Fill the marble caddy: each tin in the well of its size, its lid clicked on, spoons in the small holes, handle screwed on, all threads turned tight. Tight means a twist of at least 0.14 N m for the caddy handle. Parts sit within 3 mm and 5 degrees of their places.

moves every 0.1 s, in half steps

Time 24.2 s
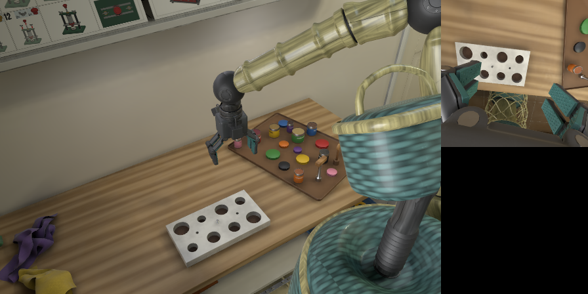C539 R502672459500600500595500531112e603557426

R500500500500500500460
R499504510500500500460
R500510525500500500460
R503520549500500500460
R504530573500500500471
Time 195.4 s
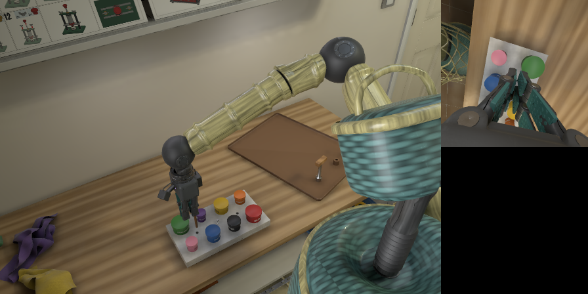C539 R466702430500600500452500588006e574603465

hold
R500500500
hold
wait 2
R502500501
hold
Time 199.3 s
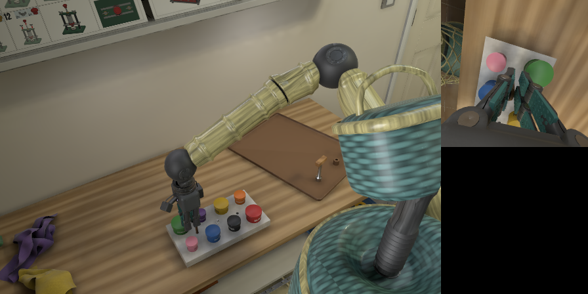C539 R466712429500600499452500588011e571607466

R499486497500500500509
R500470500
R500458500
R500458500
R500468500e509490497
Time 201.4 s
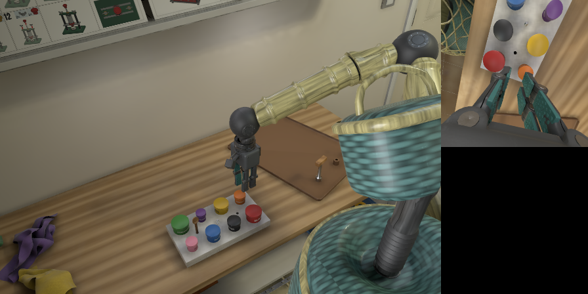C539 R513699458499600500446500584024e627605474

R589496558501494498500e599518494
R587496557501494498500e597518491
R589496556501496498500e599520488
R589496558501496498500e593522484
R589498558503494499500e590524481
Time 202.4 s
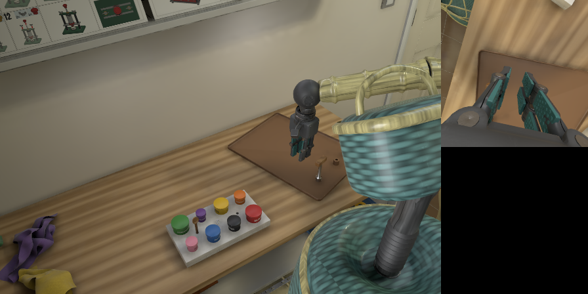C539 R562699490499600500437500577024e678620464

R587496557501494498500e567528469
R589498558501496498500e562530470
R589500558503496499500e558530468
R589500558503496499500e554530469
R587500557501496498500e549530472
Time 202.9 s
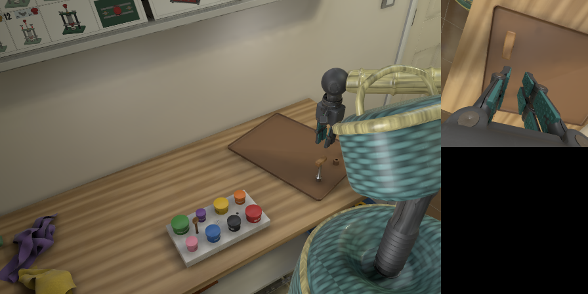C539 R587698506499600500433499574024e696629455

R587502557501496498500e542528474
R583506554501496498500e538524474
R576506550e530522480
R554508536503498499500
R531510522
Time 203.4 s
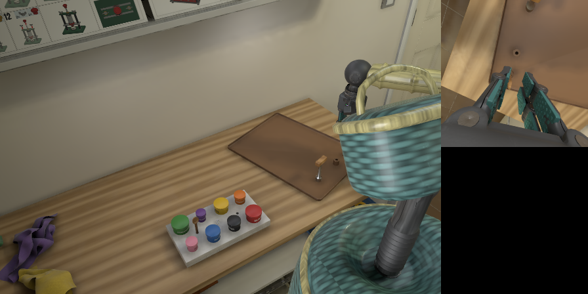C539 R609700519499600500431499572024e706636448

R513506511
hold
hold
hold
hold
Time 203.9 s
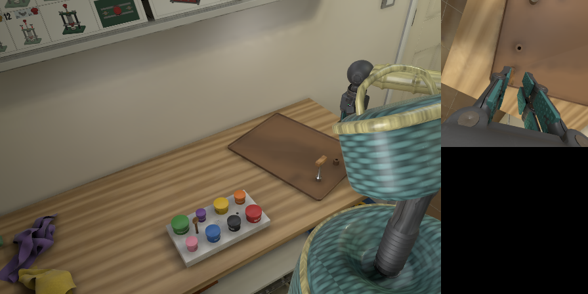C539 R611701520500600501431499572024e707636448

hold
R496498499
hold
hold
hold
R499514497
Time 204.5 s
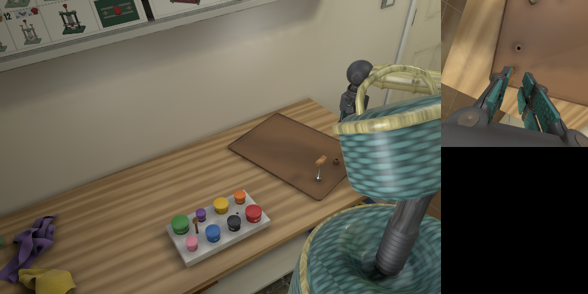C539 R610701520500600501431499572024e707636448

R499530496
R499544496498498499500
R499548496
R499538497500500500500
R501524498e501514503
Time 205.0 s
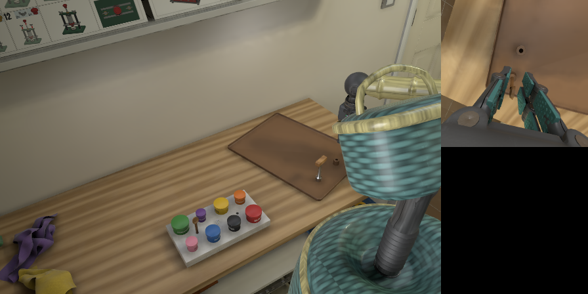C539 R610712519500600500430500571024e706639449

hold
R498502499
hold
R498498499500500500492
hold
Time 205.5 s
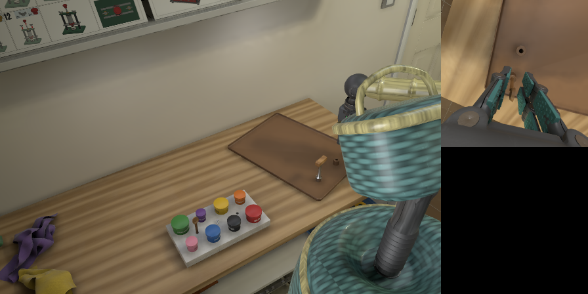C539 R610713519500600500430500571020e707640449

hold
hold
R501500498500500500484
hold
R498500499
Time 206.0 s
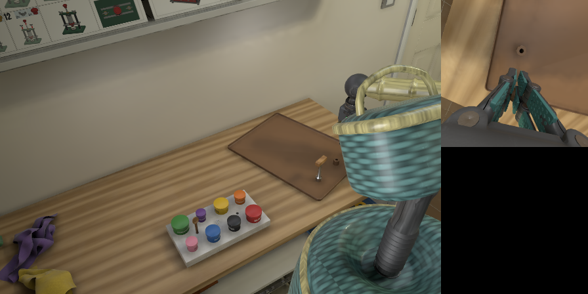C539 R610713519500600500430500571006e707640449

hold
hold
hold
R500480500
R499456497
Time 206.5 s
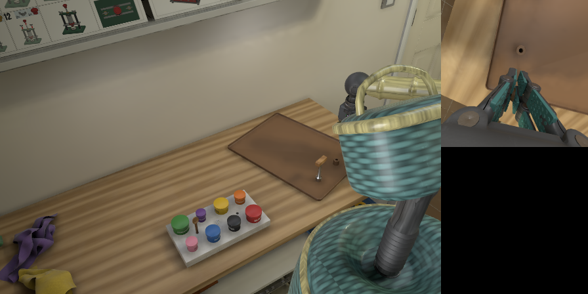C539 R610710520500600500430500571006e707639449

R492432493
R483420488e492474498
R460422475501502498500e484470505
R438432459500504500500e473462512
R422446450500504500500e463456517
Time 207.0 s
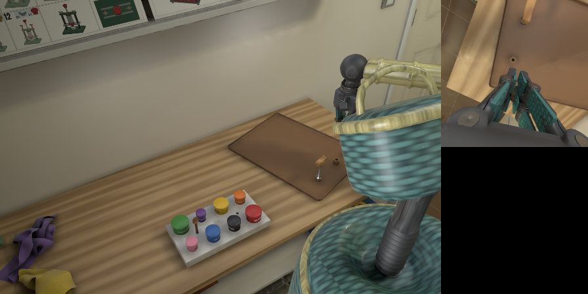C539 R600691513500600501431499573006e704631449

R415458445498504499500e457460522
R413468443498506499500e455462523
R413474443499506502500e448460523
R411478442499506502500e446460523
R410482442499506502500e441462525
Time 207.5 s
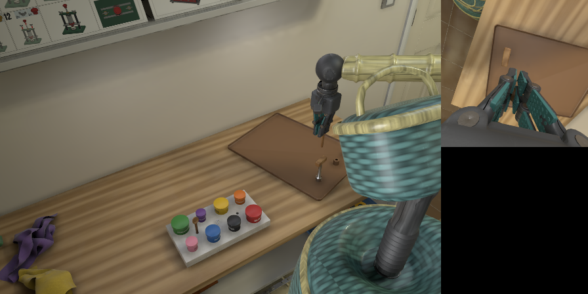C539 R576683497500600501436500577006e690620455

R408486439497508501500e437462526
R410490442497508501500e433460525
R410494442499508502500e429462524
R408494439499508502500e426462520
R408496439499508502500e420464520
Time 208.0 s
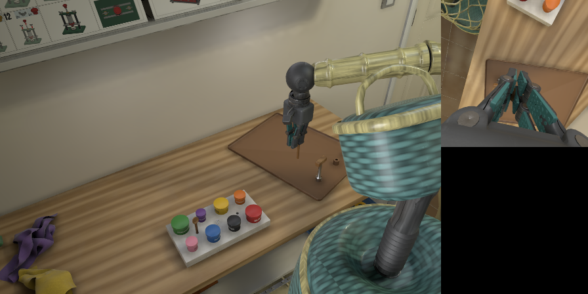C539 R551680481501600500442500581006e671608462

R410500442499508502500e416466519
R410504442499508502500e413468516
R410506442499508502500e409472515
R410510442499506502500e407476514
R410514442497506501500e404478511
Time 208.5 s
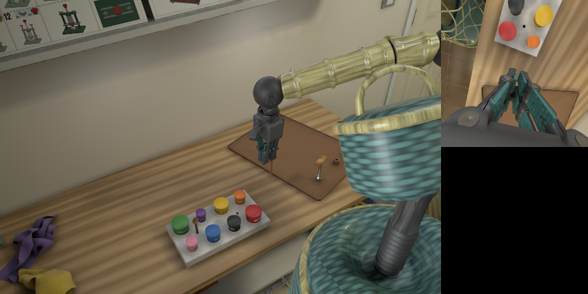C539 R526682464501600501448500585006e646599466

R410520442497506501500e400482510
R411524442499506502500e399486507
R413534445499506502500e399492506
R420544449499504502500e401500506
R436558458499502502500e417512509
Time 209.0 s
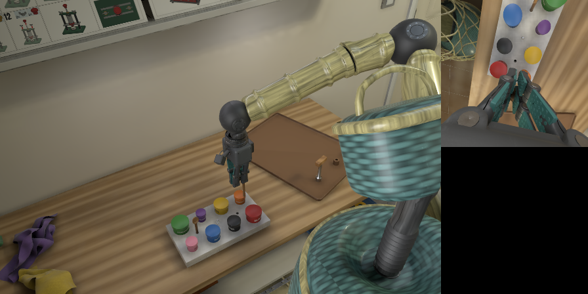C539 R503691449501600500452500588006e617595468

R453568470499502502500e435520513
R477560486e460520512
R492542498e484516510
R500520500e498510506
R502506501
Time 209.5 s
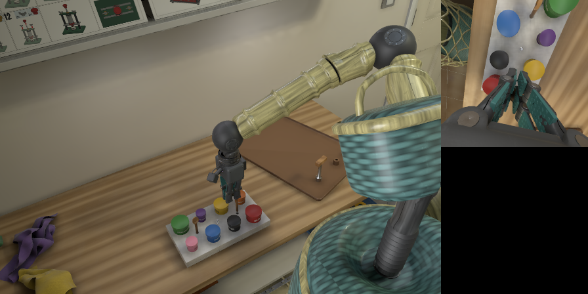C539 R498703447500600500452500588006e607600470

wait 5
R500500500
hold
hold
R500502500
R499506502
R499510502
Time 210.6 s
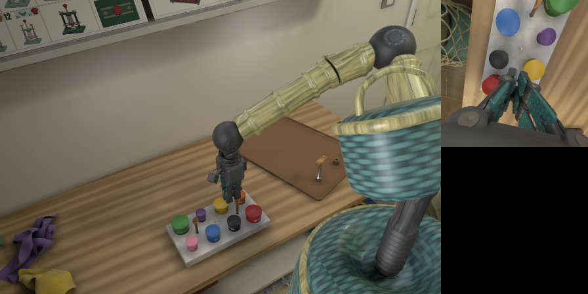C539 R499704447500600500452500588006e607600470

R499512502
R499512502
R500510500
R498510499
R498512499
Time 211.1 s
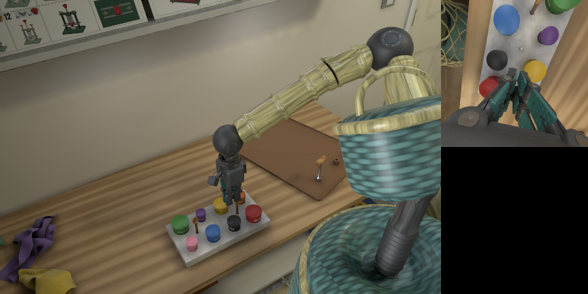C539 R498707447500600500452500588006e606601471

R500512500
R500510500
R500510500
R500510500
R501510498e500508506
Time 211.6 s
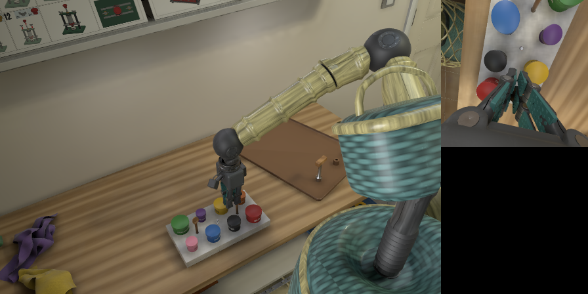C539 R498710447500600500452500588006e605602471

R501510498
R500512500
R498510499
R500500500
hold
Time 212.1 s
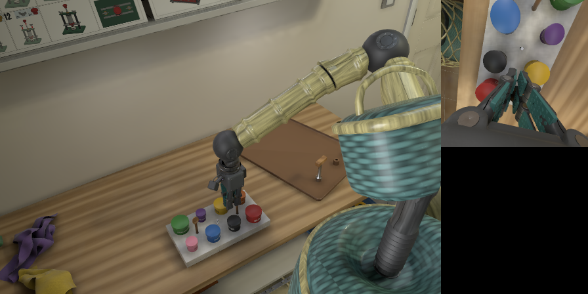C539 R498712447500600500452500588006e604603472

hold
hold
hold
hold
R498500499500500500510
R498500499500500500505
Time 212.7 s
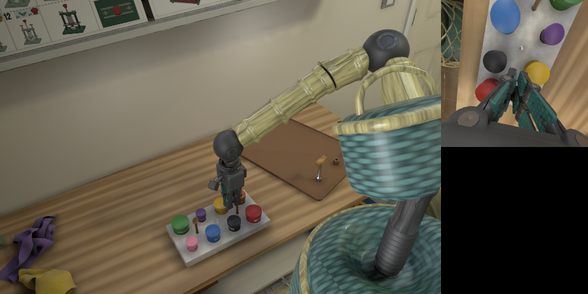C539 R498712447500600500452500588006e604603472

hold
hold
hold
hold
R500500500
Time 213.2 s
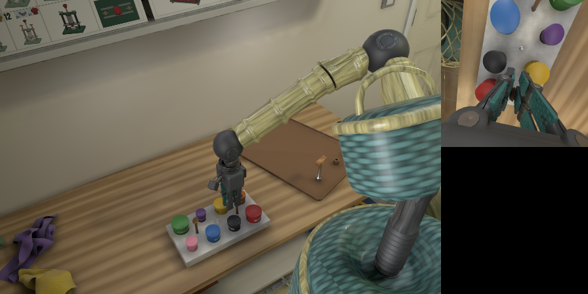C539 R498712447500600500452500588011e604603472

R500496500
R501488498500500500509
R501470498
R500456500
R500458500e514488494
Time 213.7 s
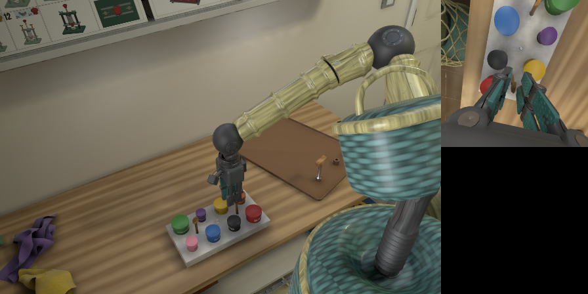C539 R498704447500600500452500588020e606600470

R500470500
R499484502
hold
hold
hold
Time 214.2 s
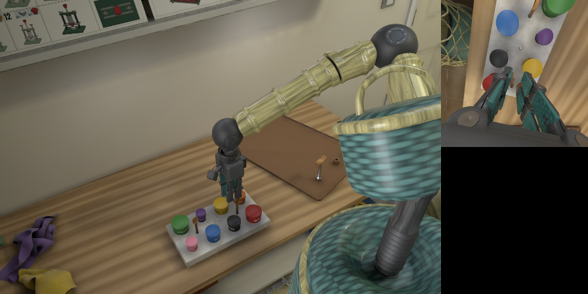C539 R498701447500600500452500588020e608599470

hold
hold
hold
R517498507500500500514
R538496519500498500500
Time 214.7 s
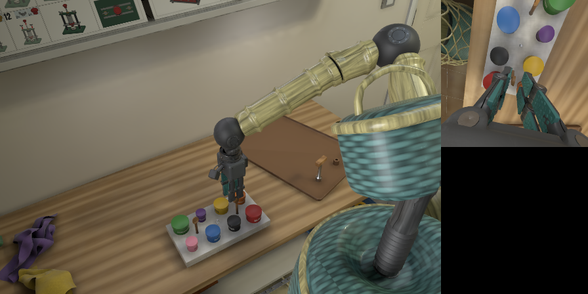C539 R501701449500600500452500588028e609599470

R563494533500496500500e573508507
R583494543500494500500e596514508
R592494548500492500500e608516503
R594492549500490500500e608518497
R595494550500490500500e610520491
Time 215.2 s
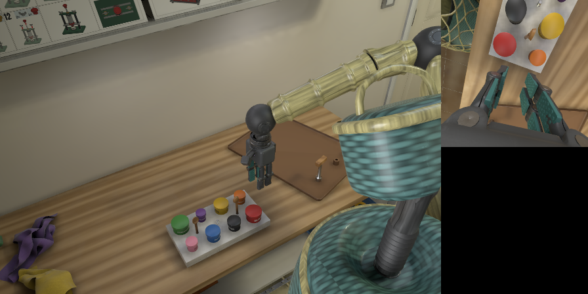C539 R524699461499600500446500584034e635602471

R595494550501488498500e607522488
R595494551501488498500e606524484
R595494551501488498500e604526479
R595494550501490498500e600530476
R595496550503490499500e597534472
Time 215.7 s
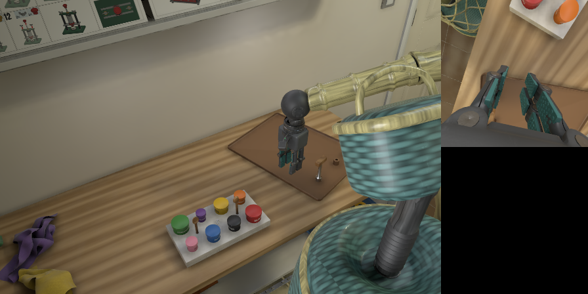C539 R551698475499600500437500578034e665610466

R595498551503490499500e594536469
R595498551501490498500e588536467
R592500548501492498500e580536467
R583504543501494498500e567534469
R561508532501496498500e547526477
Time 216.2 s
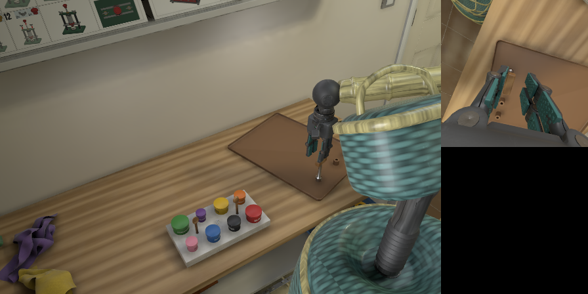C539 R576699487499600500431499573034e689621456

R535510522e525518489
R513506511501498498500
hold
hold
R501500498
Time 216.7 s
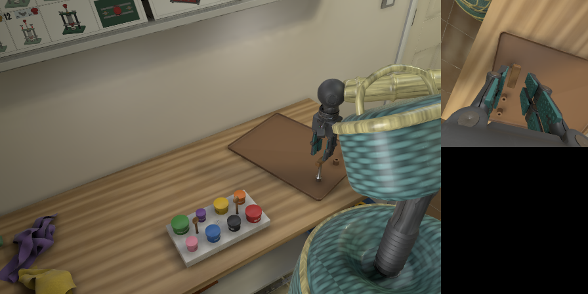C539 R579700489499600500430500572034e693623455

R500502500
R500512500
R499524497501500498500
R499534497
R498536499
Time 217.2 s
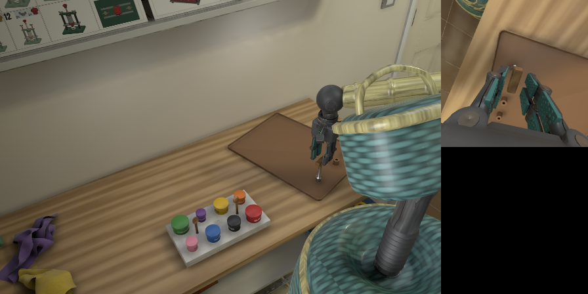C539 R579706489500600500430500572034e692624456

R500530500
R500518500
R498508499
hold
hold
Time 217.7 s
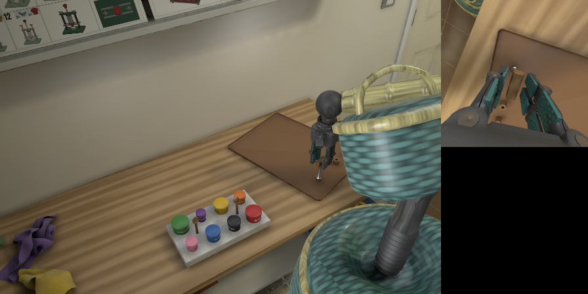C539 R579710489500600500430500572034e692625457

R500498500500500500492
hold
hold
hold
R498498499500500500482
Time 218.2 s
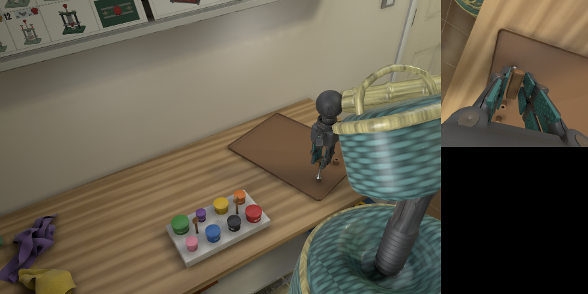C539 R579709489500600500430500572023e692625457

hold
hold
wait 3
R501482498
R497460497e504492493
R482442490e492480498
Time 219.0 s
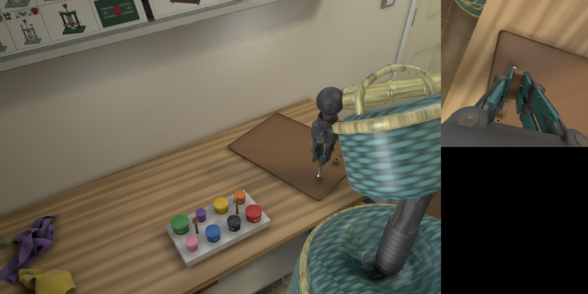C539 R579705489500600500430500572018e692624456

R462432480500502500500e474464502
R441432468500504500500e455452509
R427442460500506500500e441450515
R419450457500506500500e431448518
R415456456498506499500e427450518
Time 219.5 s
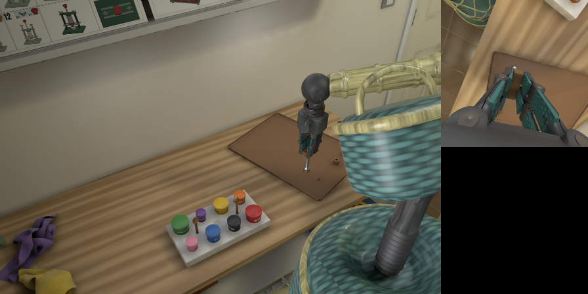C539 R563688480500600501433500574018e679611459

R414462453497508501500e424452515
R412466453499510502500e420454512
R412468453500510500500e419456512
R412472453500508500500e415458509
R410476452499510502500e414460506
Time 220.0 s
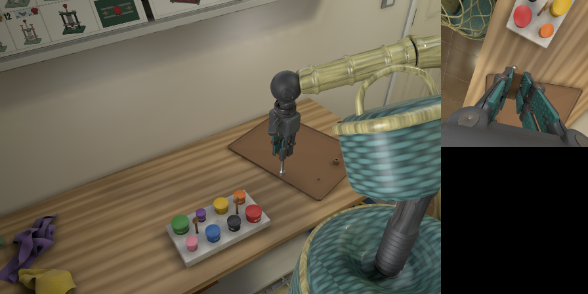C539 R538679468501600501440500580018e656598462

R410478452499510502500e411462503
R410482452499510502500e408464500
R409488450499510502500e406468499
R408492452499510502500e404474497
R408498452499510502500e403478494
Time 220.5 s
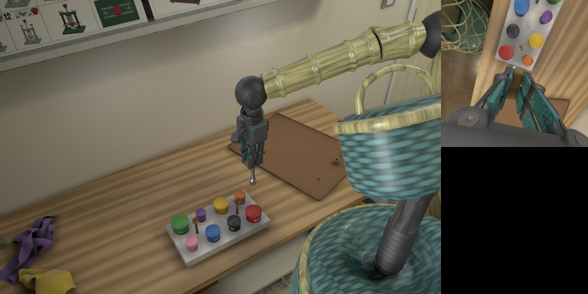C539 R513675454501600500448500585018e629588462

R408506452499508502500e401484493
R410516452500508500500e401490493
R415534456499506502500e403498494
R424550461499504502500e410508498
R448566473e429518506
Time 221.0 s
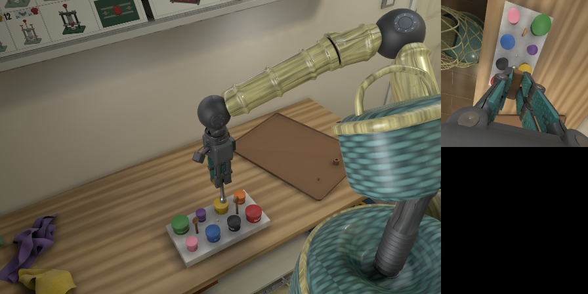C539 R489682442501600500454500589018e602586460

R471574486499502502500e450524511
R489562494e473520512
R498540499e489514509
R502520501e496508505
hold
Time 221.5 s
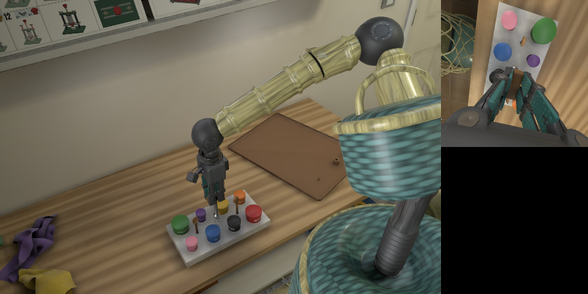C539 R485696440500600500455500589018e594591462

hold
hold
R500502500
R500506500
R500510500
R500510500
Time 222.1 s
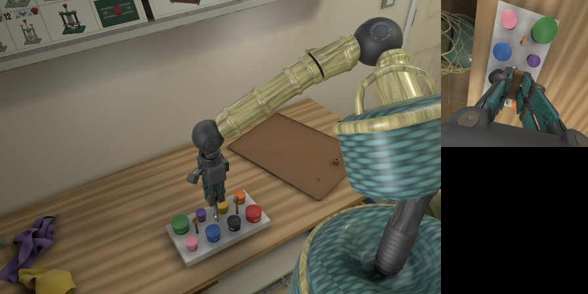C539 R485697440500600500454500589018e593591463

R500510500
R500510500
R500512500
R500512500
R500510500
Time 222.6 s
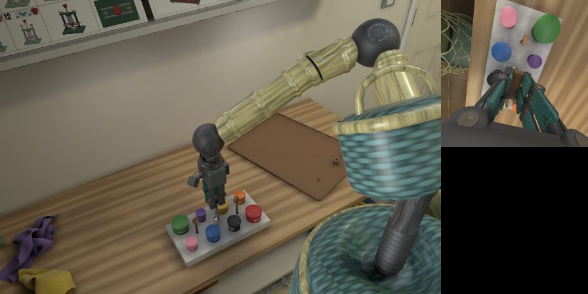C539 R486700440500600500454500589018e592592463

R500510500
R500510500
R500510500
R500500500
hold
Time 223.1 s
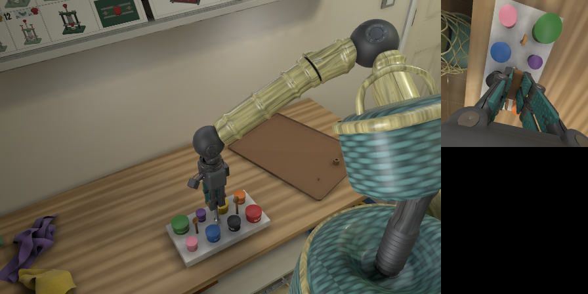C539 R485701440500600500454500589018e592592463

hold
hold
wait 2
R502500501500524500500
R503500499500550500500
R501500498500578500500e486460464
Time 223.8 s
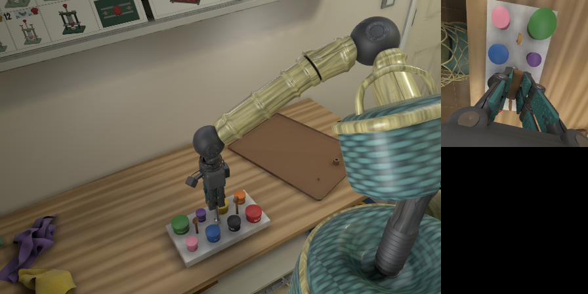C539 R485701440500600500472500596018e591589460

R501500498500598500500
R501500498498608499500e475444441
R501500498499610497500e470444436
R501502496501610498500e466444430
R501502496501610498500
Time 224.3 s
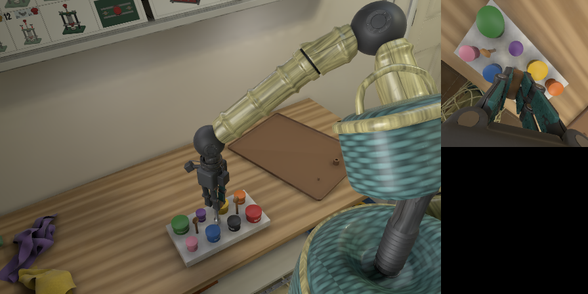C539 R485701440499600500565501576018e585575445

R501502496499610497500
R501502496499610497500e457456419
R501502496499610497500
R501502496499610497500
R501502496499610497500e448470412
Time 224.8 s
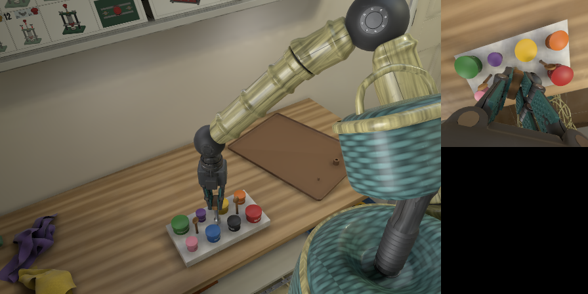C539 R486701440499600499598501482018e574563423

R501504496501608498500
R501504496501610496500e445482409
R499504496501602496500
R499504496501564496500
hold
